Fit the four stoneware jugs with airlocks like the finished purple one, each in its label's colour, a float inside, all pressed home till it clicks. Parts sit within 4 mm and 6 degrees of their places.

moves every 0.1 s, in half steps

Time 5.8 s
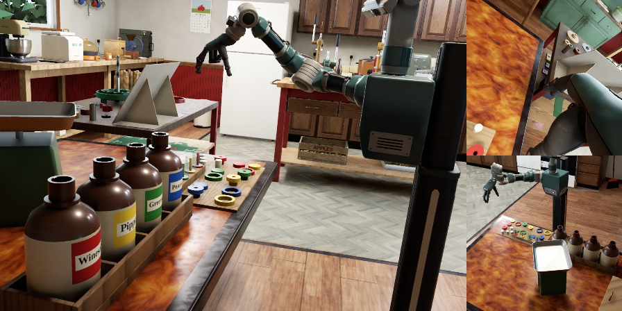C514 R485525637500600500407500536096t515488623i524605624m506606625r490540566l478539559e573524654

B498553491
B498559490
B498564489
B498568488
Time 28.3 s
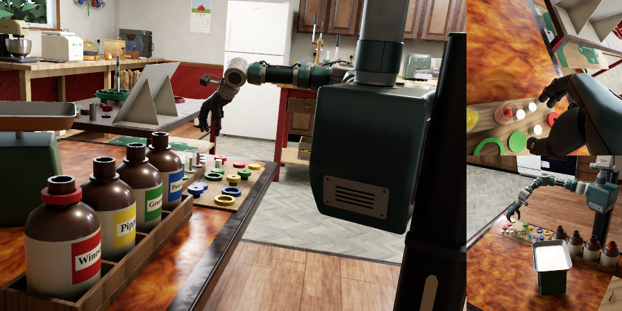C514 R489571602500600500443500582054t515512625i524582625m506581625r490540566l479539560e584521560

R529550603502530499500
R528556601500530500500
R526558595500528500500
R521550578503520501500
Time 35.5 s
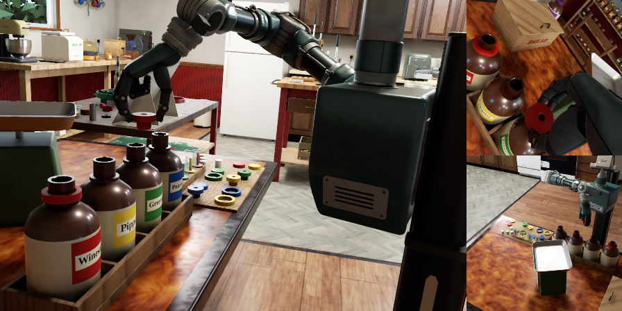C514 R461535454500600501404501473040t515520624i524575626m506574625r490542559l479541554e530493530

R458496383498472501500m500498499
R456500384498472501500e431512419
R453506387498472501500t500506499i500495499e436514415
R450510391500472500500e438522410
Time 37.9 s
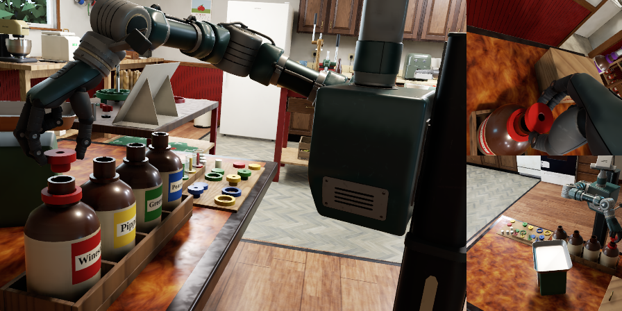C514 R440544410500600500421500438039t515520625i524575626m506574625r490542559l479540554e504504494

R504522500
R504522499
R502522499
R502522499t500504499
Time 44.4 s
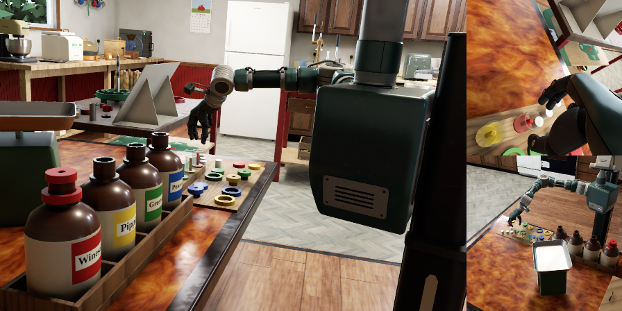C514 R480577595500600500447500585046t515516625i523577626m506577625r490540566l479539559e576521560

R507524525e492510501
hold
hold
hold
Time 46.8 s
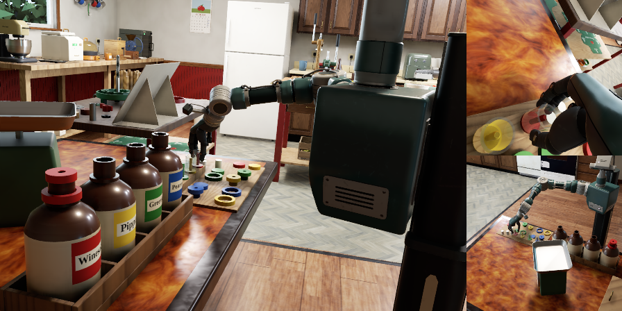C514 R480591597500600500448500586031t515523625i524569626m506569626r490540566l479539559e573526560

Rt501508498i500497499m500499499r500500497l501501498
hold
Rt501509498i499494499m500496499r500500497l501501497
Rr500500497
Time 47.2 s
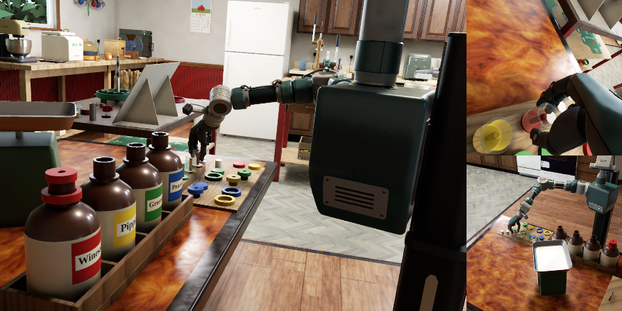C514 R480591597501600500449500586030t515525624i524570626m506569625r490540562l479540556e573526560

Rr500500497l500500498
Rr500500497l500500498
hold
Rr500501497l500501498
R501484497
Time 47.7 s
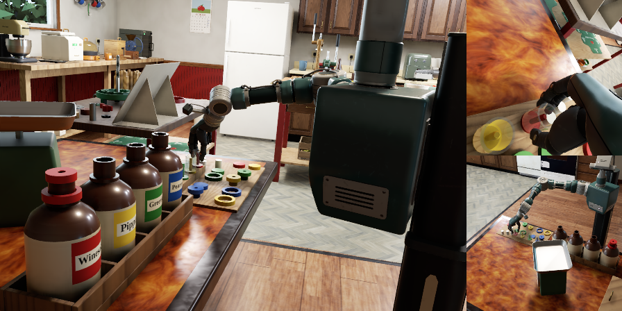C514 R480591597501600500449500586030t515524624i524570626m506569625r490541559l479540553e573526560

R502458499
R499426492500498500500r500501499l500501498e506470498
R496400478500494500500
R491392459500488500500
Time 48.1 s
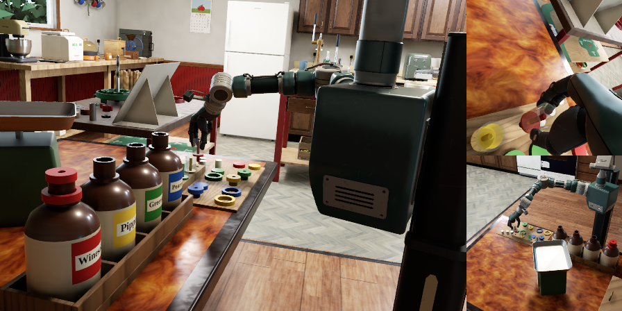C514 R479578596500600500447500585030t515525624i524570626m506569625r490542557l478542551e575521560

R488396440500478500500r499501499
R483410423500472500500
R481418411500470500500
R478426403500472500500e493470494
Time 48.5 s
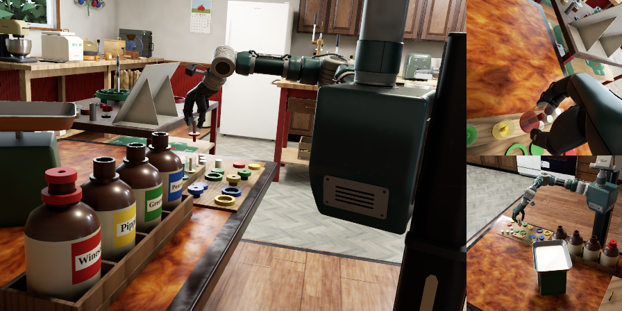C514 R476560582500600500433500575029t515525624i524570626m506567624r490543556l478542551e576516559

R477432400500472500500e491468493
R477440395500472500500e486472492
R478446393497470499500e482476492
R478450391497470499500e475474490
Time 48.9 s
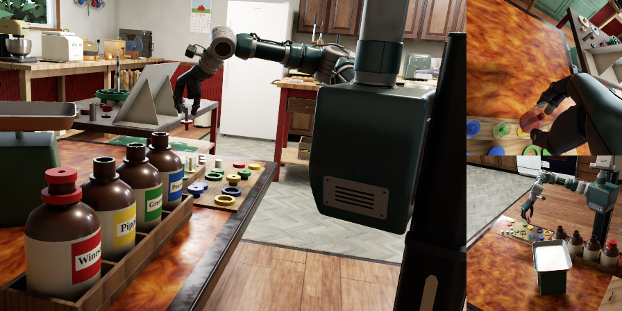C514 R472547561500600500420500560029t515525624i524570626m506567624r490543556l478542551e574510557

R476450392500470500500
R477456389500472500500
R476458387500472500500
R475462385498472501500
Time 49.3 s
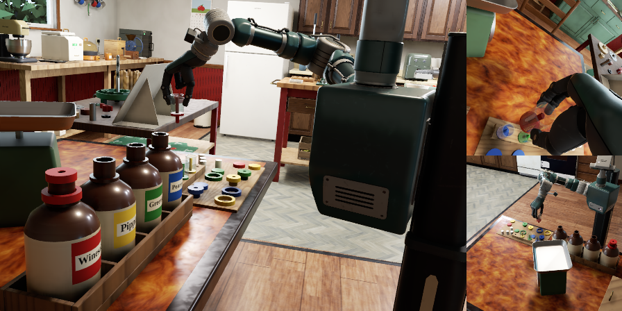C514 R467538539500600500409500543029t515525624i524570626m506567624r490543556l478542551e567505555

R475464385498470501500m500499500e458472480
R475466385500470500500
R475468385500472500500
R475470385500472500500
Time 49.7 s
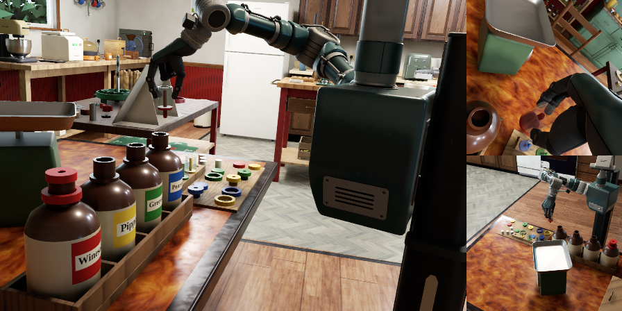C514 R462531516500600500403500523029t515525624i524570626m506568625r490543556l478542551e557499550

R475474383498472501500e445478469
R475476383498470501500e444478466
R477478383498470501500e442478460
R477480383500472500500
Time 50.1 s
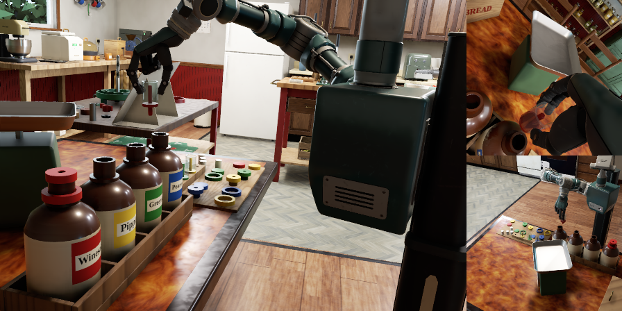C514 R457526493500600500400500503029t515525624i524570626m506568625r490543556l478542551e546494542

R474480381500472500500
R474484381498470501500
R474488381498470501500e439490446
R476490381498472501500
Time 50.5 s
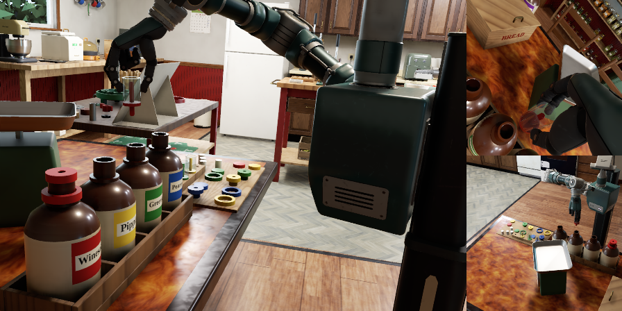C514 R452523469501600500402500482029t515525624i524570626m506568625r490543556l478542551e533492532

R476492381500472500500
R476496381500472500500
R474500381498472501500e442504426
R475504379498472501500e445506423
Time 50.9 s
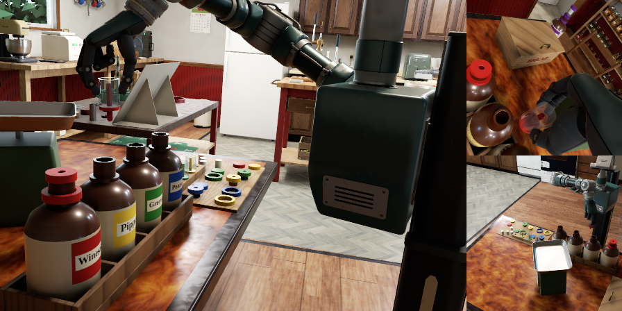C514 R447522445501600500407501463029t515525624i524570626m506568625r490543556l478542551e521491517

R476508381498470501500e448508419
R476516381498470501500e456502414
R475524385501472502500e460508412
R480526398501476502500e463518420
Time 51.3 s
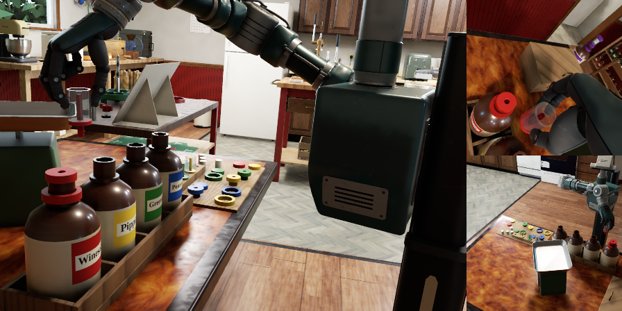C514 R442525421501600500416501445029t515525624i524570626m506568625r490543556l478542551e512492499

R484524418498482501500e469524437
R490520450
R498510477
hold
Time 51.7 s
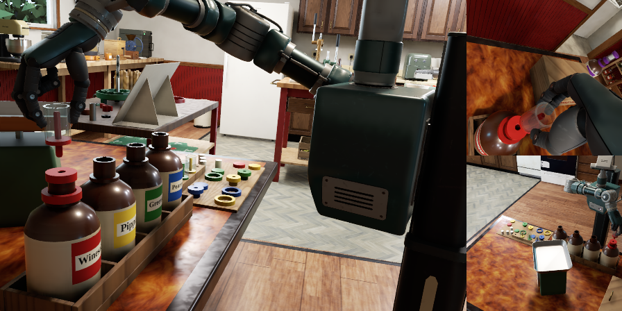C514 R439530409501600500421501439029t515525624i524570626m506568625r490543556l478542551e507495490

hold
Rt502507499i499493498
hold
hold
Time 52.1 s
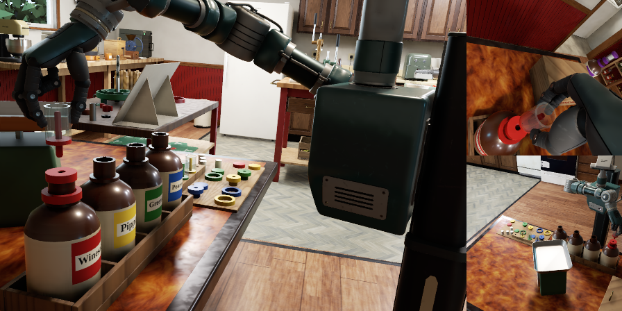C514 R439530409501600500421500439029t515524624i523570625m506567625r490543556l478542551e507495490

R503498501
R503498503
hold
R503500501
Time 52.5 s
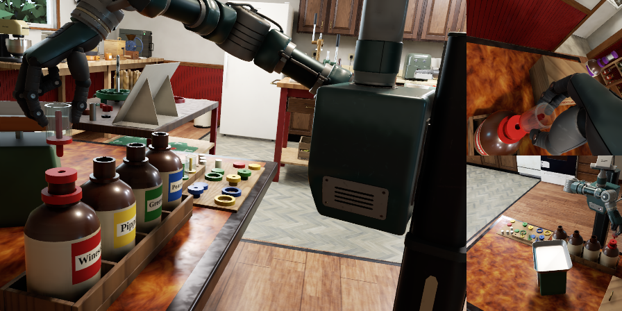C514 R440529410501600499421500439029t516524624i523570625m506567625r490543556l478542551e508495490

hold
hold
R503510501500498500500
R504522500498498501500
R503526501
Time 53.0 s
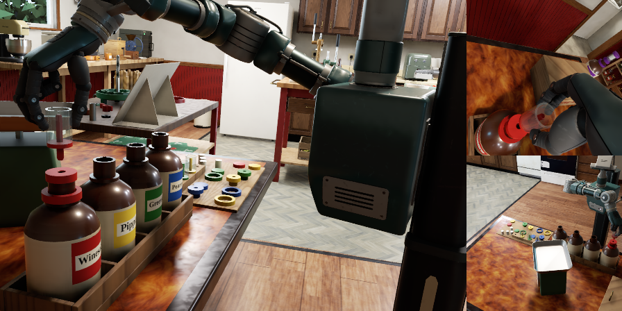C514 R440532410500600499421500438029t516524624i523570625m506567625r490543556l478542551e507496491

R503524501
R504520499
R504520499
R502522499
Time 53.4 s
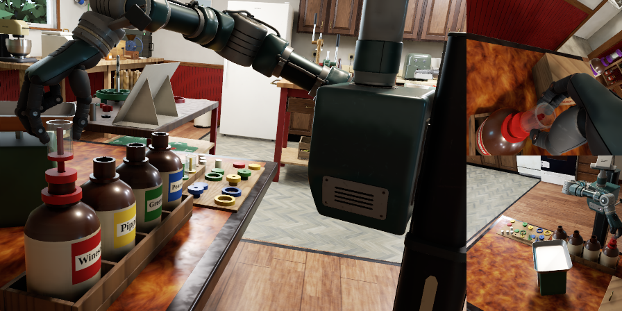C514 R440536410500600499421499438029t516524624i523570625m506567625r490543556l478542551e507498493

R502524499
R502520499
R502514499t501506499i499495499m501500500
R502508499t500502500i500498500m501500500
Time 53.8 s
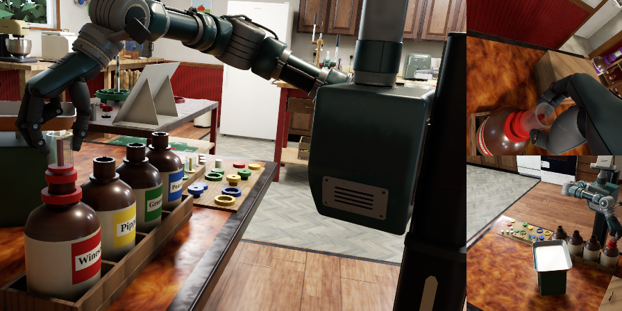C514 R440541410500600499421500438029t516524624i523570625m506567625r490543556l478542551e506500493

Rt500499500i500501500m500501500
Rt500499500i500501500m499502500
Rt500498500i500502500m499502500
Rt500498500i500503500m500503500
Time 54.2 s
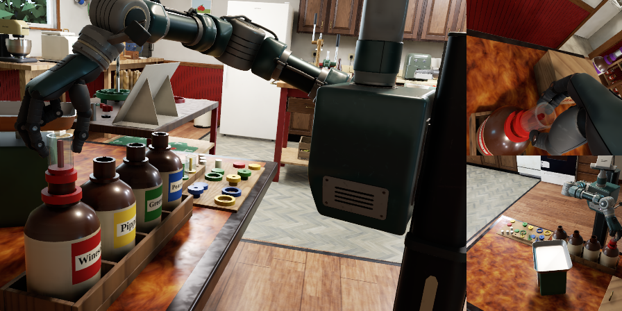C514 R440541410500600499421500438033t515522625i524571625m506569625r490543556l478542551e506500493

Rt500496500i500504500m500504500
Rt500497500i500502500m500504500r500499502l500499502
Rm500503500r500499504l500499503
Rr501497505l501498506
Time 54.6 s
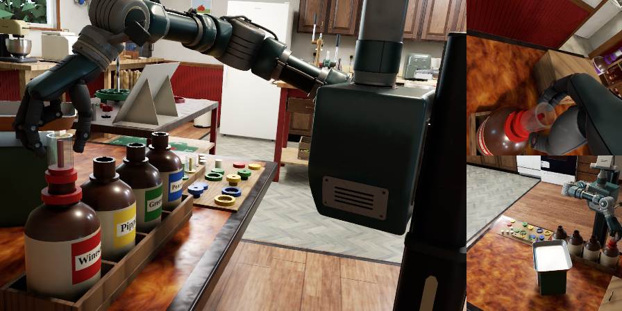C514 R440541410500600499421500438040t515519625i524575625m506574625r490542558l478541553e506500493

R504494500r500499506l500499504
R504476500l500500503e504484494
R504456499503500501500t500504500i500497500m500498501r500500504l501499503
R504454499t500506500i500495500m500496501l501499503
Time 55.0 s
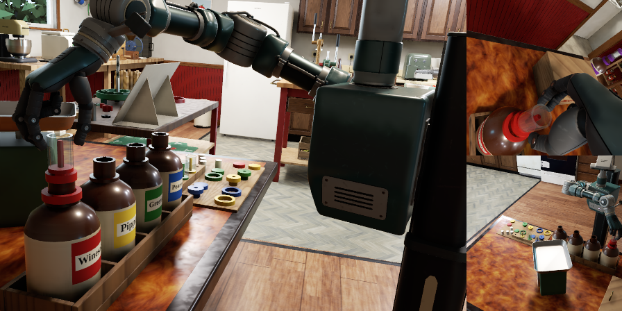C514 R440537410500600499421500438039t515520625i524574625m506574625r490540564l478540558e507497493

R506466498503500501500i500495500m500495500
R504482500t500505500i500495500m500494500
Rt500504500i500495500m500495500
Rt500504499i500498499m500498499l500500499
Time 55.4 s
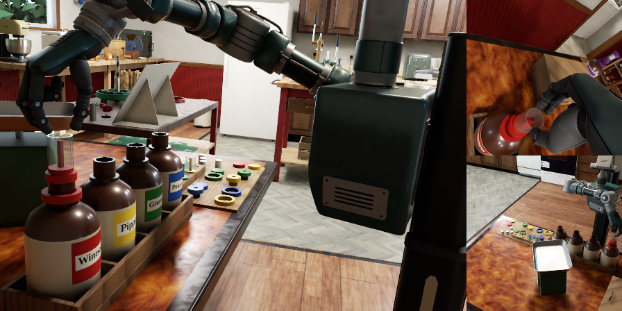C514 R440532410500600500421500438025t515526625i524567625m506567626r490540566l479539560e508495492

Rt500501500i500498500m501498500l501500500
Rl501500500
Rt500504499i500498500m500497499r500501499l500500499
Rt500502500i500498500m500498500r500501500l499500500
Rt500502500m500499500
Rt500505499i500497499m500497499r500500499l500500499
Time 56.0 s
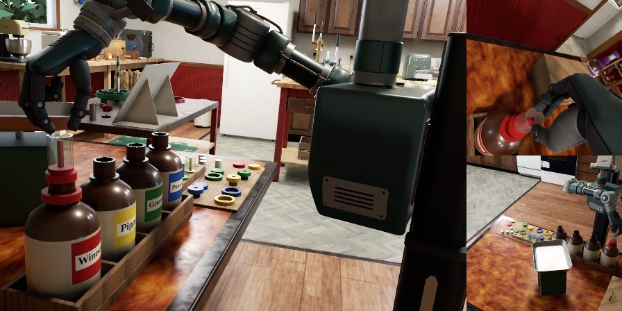C514 R440532410500600500421500438017t516531624i524563625m506563625r490541565l478539559e508495492

Rt499500500i500499500m500499500r500499500l501500500
R502502499t500503499i500498499m500498499l501500500
R502508499t500498501i500501501m500501501r500500501l500500501
R502514499t500502500i500499500m500499500
R502518499t500506498i499498499m500497499r500500498l500501498
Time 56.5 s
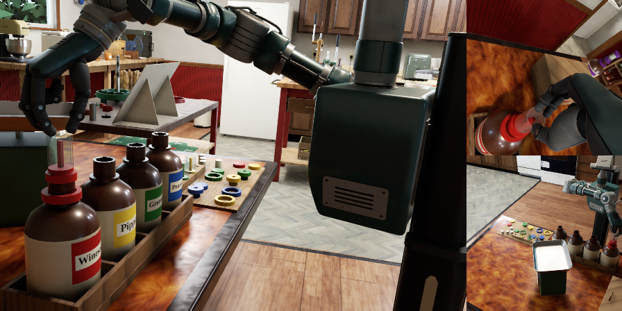C514 R440533410500600500421500438015t515532624i524562625m506562625r490540566l478539559e507496492

R502524499t500499500i500501500m500501500r499500500l501500500
R503530501m500502501r500500501
R503538501t500497501m500503502l500500501
R503544501t500498501i500503501
